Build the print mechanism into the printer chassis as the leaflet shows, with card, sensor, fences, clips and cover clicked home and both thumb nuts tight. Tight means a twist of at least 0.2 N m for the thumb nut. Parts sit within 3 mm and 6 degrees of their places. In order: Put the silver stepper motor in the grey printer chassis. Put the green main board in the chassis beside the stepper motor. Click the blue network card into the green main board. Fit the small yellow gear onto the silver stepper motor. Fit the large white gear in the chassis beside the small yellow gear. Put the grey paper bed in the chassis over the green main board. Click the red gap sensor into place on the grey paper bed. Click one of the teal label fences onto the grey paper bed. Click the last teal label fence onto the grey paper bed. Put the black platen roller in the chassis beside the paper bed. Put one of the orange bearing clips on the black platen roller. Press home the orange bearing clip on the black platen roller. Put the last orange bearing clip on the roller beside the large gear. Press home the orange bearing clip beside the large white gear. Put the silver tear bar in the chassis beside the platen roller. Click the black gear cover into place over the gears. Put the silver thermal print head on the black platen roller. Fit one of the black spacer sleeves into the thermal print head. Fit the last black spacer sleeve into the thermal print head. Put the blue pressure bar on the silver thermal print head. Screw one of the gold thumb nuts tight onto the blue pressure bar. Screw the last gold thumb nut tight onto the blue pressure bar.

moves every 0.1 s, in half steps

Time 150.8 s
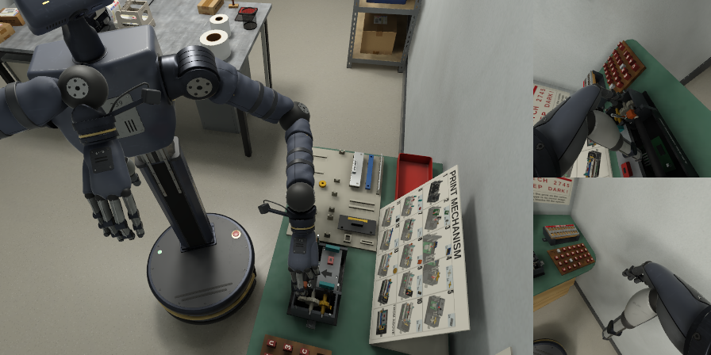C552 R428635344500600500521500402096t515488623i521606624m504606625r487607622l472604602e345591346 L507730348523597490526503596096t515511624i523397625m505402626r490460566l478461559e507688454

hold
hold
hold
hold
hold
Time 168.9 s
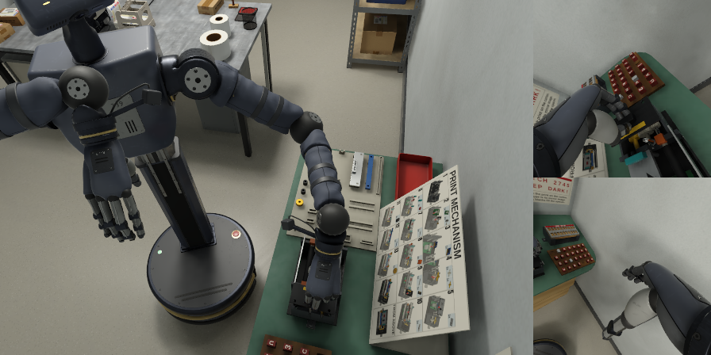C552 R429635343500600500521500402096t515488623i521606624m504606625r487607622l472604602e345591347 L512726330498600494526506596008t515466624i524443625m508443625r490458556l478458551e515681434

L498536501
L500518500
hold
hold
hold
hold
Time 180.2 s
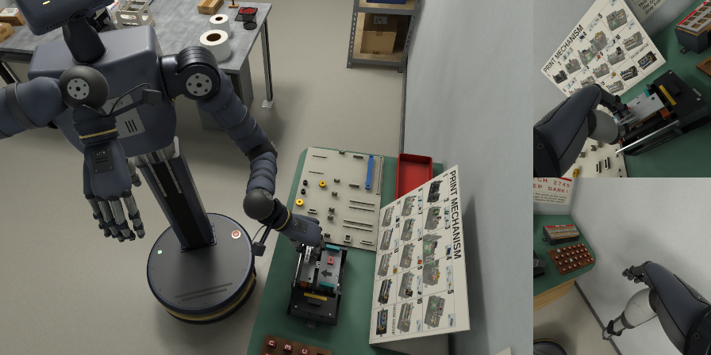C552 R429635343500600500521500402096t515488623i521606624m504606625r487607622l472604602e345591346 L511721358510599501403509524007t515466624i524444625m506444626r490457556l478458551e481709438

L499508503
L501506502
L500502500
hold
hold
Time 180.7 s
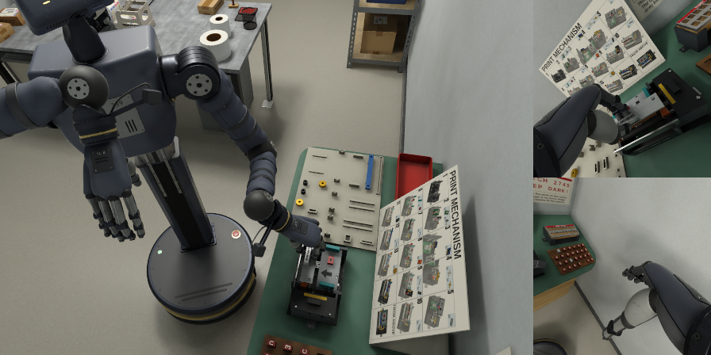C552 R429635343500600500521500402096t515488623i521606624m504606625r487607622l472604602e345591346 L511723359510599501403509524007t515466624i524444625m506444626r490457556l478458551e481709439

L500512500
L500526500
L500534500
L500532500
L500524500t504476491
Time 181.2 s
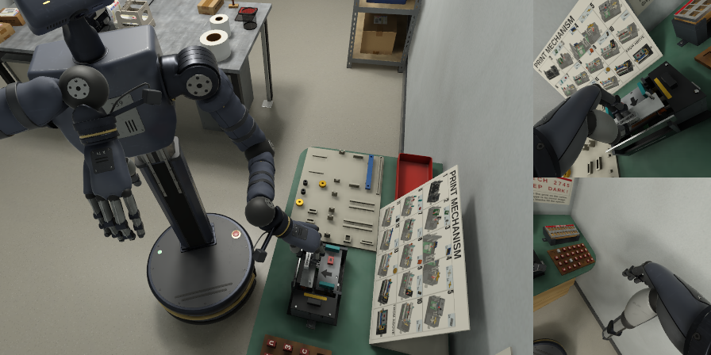C552 R429635343500600500521500402096t515488623i521606624m504606625r487607622l472604602e345591346 L511730359510599502403509524007t515466624i524444625m506444626r490457556l478458551e479710441

L500514500
L498506501
hold
L500500500
hold
Lt502481493i497510496m499509495
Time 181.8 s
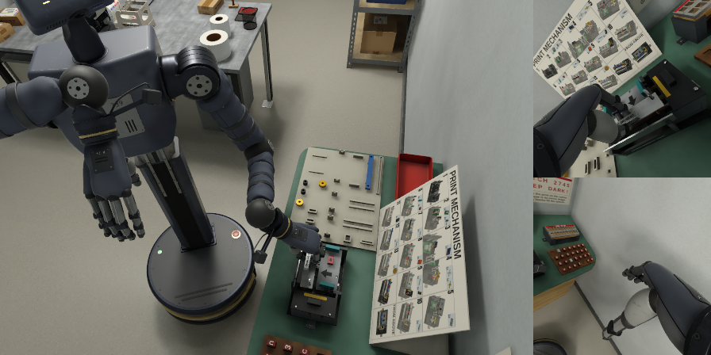C552 R429635343500600500521500402096t515488623i521606624m504606625r487607622l472604602e345591346 L511731359510599501403509524007t515466624i525444625m506444626r490457556l478458551e478710441

L500500500500498500500t501494498i499503499m500503499
Lt500501500i500499500m500499500
Lt500502500i501498500m500498500
Lt500503500i500497500m500497500
L500496500t500504500i500496500m500496500
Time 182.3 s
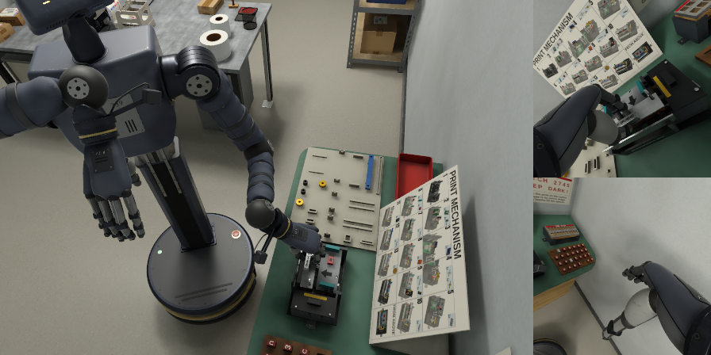C552 R429635343500600500521500402096t515488623i521606624m504606625r487607622l472604602e345591346 L511731359510599501403509523013t515470624i524442626m506441626r490457556l478458551e478710441

L500490500t500505500i500493500m500493500r500502504l500501504
L500482500t500502500i500494500l500501503
L499474503t500499500r500502507l501502506
L499466513500498500500r500500504l500500503e514494496
L501460526500492500500t500499500i499500500r500500502l500500503
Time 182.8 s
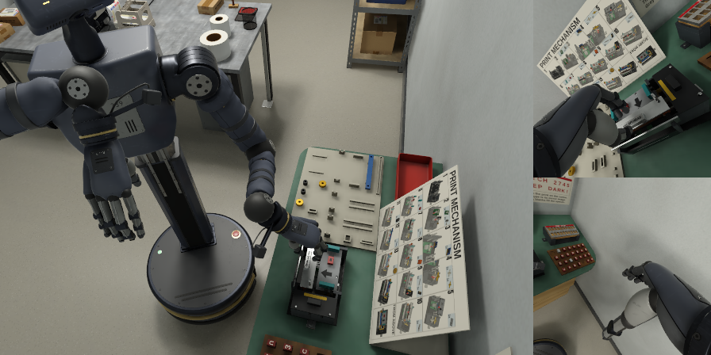C552 R429635343500600500521500402096t515488623i521606624m504606625r487607622l472604602e345591346 L511725360510599502403509522022t515472624i524435626m506435626r490459562l478460556e480709440

L502464554500484500500r500500502l500500502
L502476578501476502500r500500502
L501492596499470503500
L501504605498466501500r500500502l500500501
L501512609500466500500
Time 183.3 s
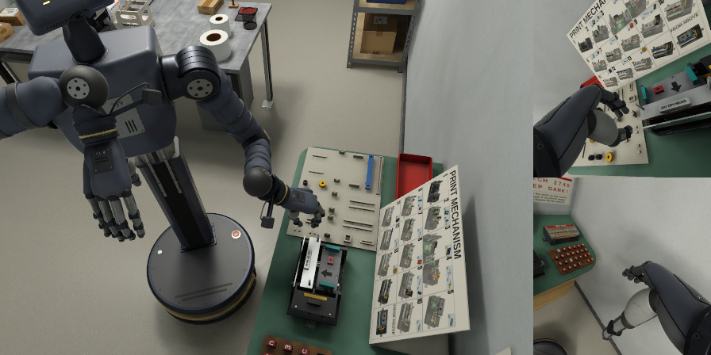C552 R429635343500600500521500402096t515488623i521606624m504606625r487607622l472604602e345591346 L511721384508600502400508497021t515472624i523435626m506435626r490459565l478460559e475710452

L502520607500466500500
L502526607500466500500r500501501l501501501
L501532605498466501500
L502536602498468501500
L501540600500470500500
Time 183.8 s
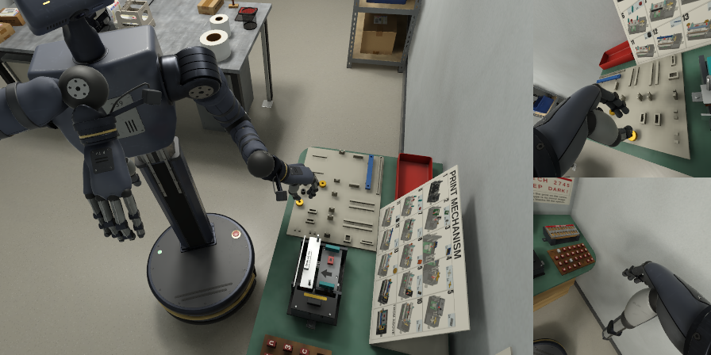C552 R429635343500600500521500402096t515488623i521606624m504606625r487607622l472604602e345591346 L511728410507600502405507469021t515472624i523435626m506435626r490460566l479461560e460708473

L501546591500470500500e444476560
L501554581500474500500e453476552
L501558556500482500500e481474546
L501556532500490500500e513474538
L499548513500496500500e529478526
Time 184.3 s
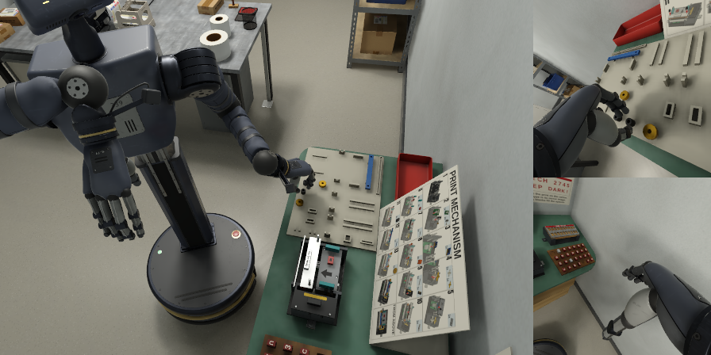C552 R429635343500600500521500402096t515488623i521606624m504606625r487607622l472604602e345591346 L512744428506600503413507450021t515472624i523435626m506435626r490460566l479461560e452701487

L500536504e532486517
L500520500e521492508
hold
hold
hold
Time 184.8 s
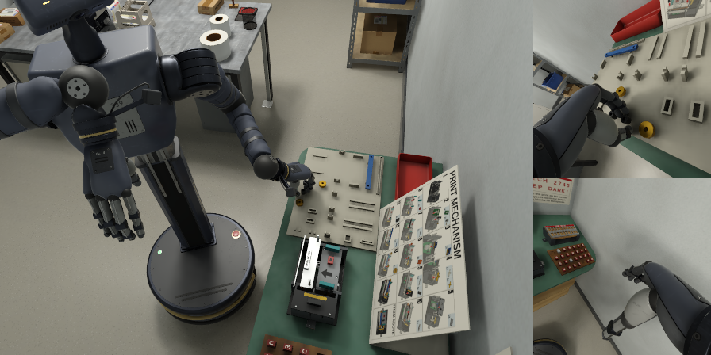C552 R429635343500600500521500402096t515488623i521606624m504606625r487607622l472604602e345591346 L512747428506600503413507450021t515472624i523435626m506435626r490460566l479461560e456699490

L500498500502498499500t500495500i500505500m500506500
L501498497
Lt500495500i500506500m500506500
L500498500500502500500t500496500i500506500m500506499
Lt500498500i500506500m500506499
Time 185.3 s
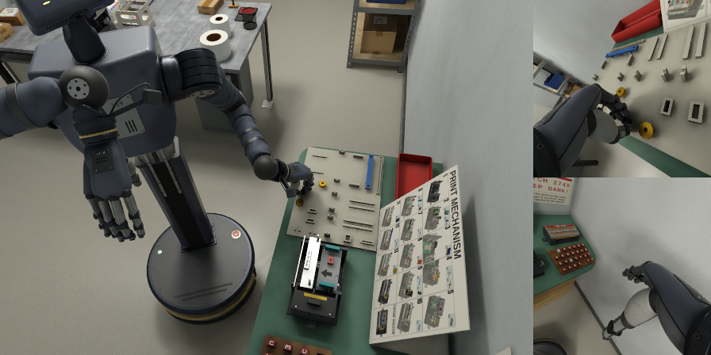C552 R429635343500600500521500402096t515488623i521606624m504606625r487607622l472604602e345591346 L512747428506600504414508450010t515467625i524442626m507442626r490460566l479461560e456700489

Li500502499m500502499
Lt501491497i499503498m500503498r500500499l500500499
Lt502484494i499505497m499505497r500500497l500500497
L499494498t502481493i498507497m499507496l501500497
L499484498t501484494i498508497r500500497
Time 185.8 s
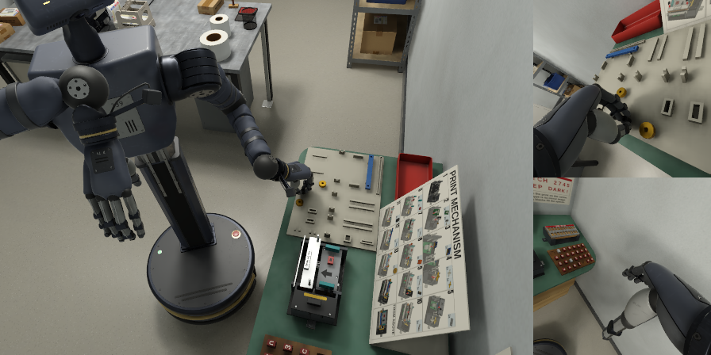C552 R429635343500600500521500402096t515488623i521606624m504606625r487607622l472604602e345591346 L512746428506600504414508450007t516464624i524442625m506442625r490460564l479461557e456700489

L501474488500504500500t501485495i498509497m500508496r500500497l501499497
L502466475500510500500r500500497
L505462456500518500500m500508497r500500497
L508458439500526500500r500500497l500500498e550504475
L509456426500530500500e560506467
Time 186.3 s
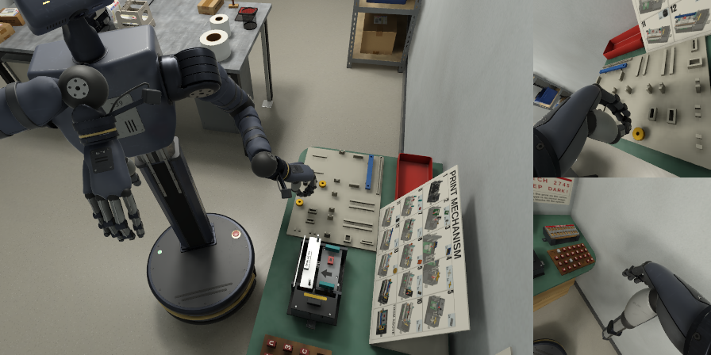C552 R429635343500600500521500402096t515488623i521606624m504606625r487607622l472604602e345591346 L513736417507600503407508465007t515465624i524443625m506443625r490460559l479460554e464701485

L509456422500532500500r500499497l500500498e560508458
L510458419500534500500e558508454
L510458419500534500500e557504450
L509460417498534501500r499499499l500499499e556502449
L510464419498534501500
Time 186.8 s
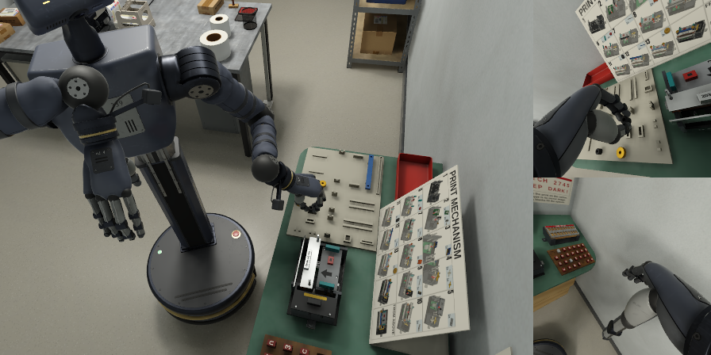C552 R429635343500600500521500402096t515488623i521606624m504606625r487607622l472604602e345591346 L516725395508600501400508496007t515465624i524443625m506443625r490459557l479460552e480702472

L510468419500534500500
L509470422500534500500r500498499l500499499
L507476429498530501500
L507486442498524501500e531490466
L504500461498518501500
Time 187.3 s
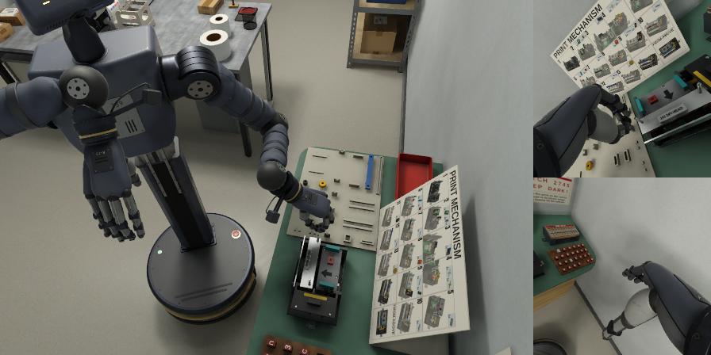C552 R429635343500600500521500402096t515488623i521606624m504606625r487607622l472604602e345591346 L518719376507600499403507523007t515465624i524443625m506443625r490457556l478458551e491701459

L503510477498510501500
L500510491500504500500
hold
L500500500
L500500500498500501500
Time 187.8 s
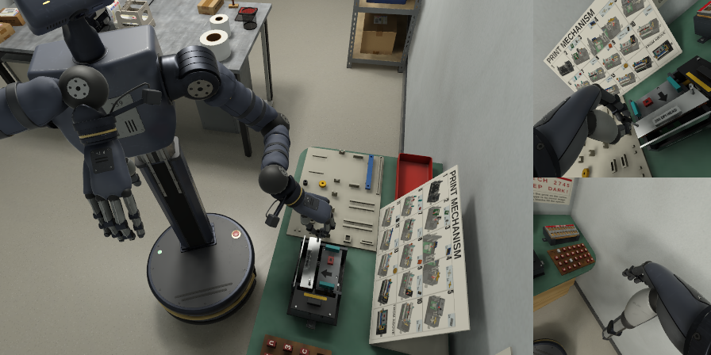C552 R429635343500600500521500402096t515488623i521606624m504606625r487607622l472604602e345591346 L518721374507600499404507526007t515465624i524443625m506443625r490457556l478458551e492701458

hold
hold
hold
L500502500497500499500
L500504500
L500504500
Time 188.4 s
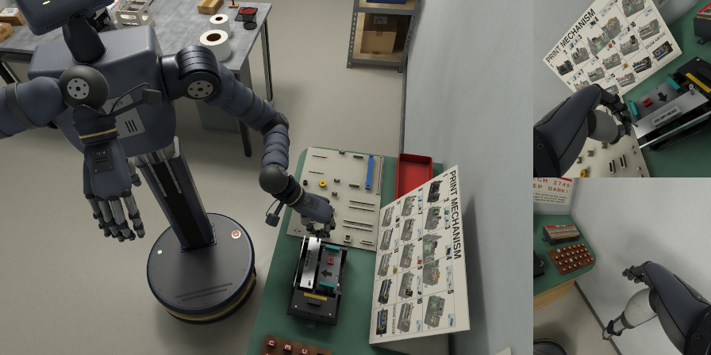C552 R429635343500600500521500402096t515488623i521606624m504606625r487607622l472604602e345591346 L518721374507600497404508526007t515465624i524443625m506443625r490457556l478458551e491701459

L500506500
L500510500
hold
hold
hold
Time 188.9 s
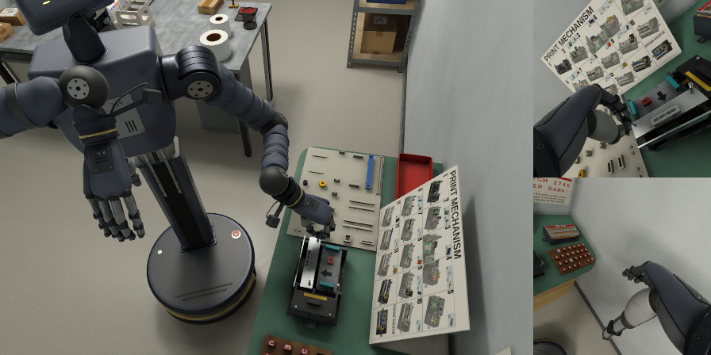C552 R429635343500600500521500402096t515488623i521606624m504606625r487607622l472604602e345591346 L518723374507600497404508526007t515465624i524443625m506443625r490457556l478458551e490701459

L500512500
L500524500
L498530501
L500528500
L501522502
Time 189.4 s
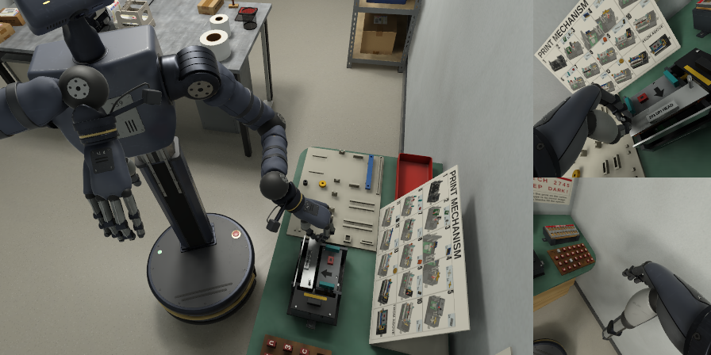C552 R429635343500600500521500402096t515488623i521606624m504606625r487607622l472604602e345591346 L519729374507600497404508526007t515465624i524443625m506443625r490457556l478458551e488702461

L500514500
hold
L500502500
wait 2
Lt500492498i499504499m500504499
Lt500499500i500501500m500501500
